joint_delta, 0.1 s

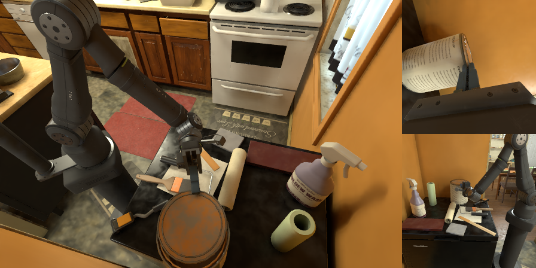R joints 32 35 108 -100 82 53, 312 -442 196, -34 -94 0, 0 0 100, 3. Camera 257 -658 704, 23 58 -78, 89 -44 -7

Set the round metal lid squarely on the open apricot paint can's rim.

R499500500501500500515
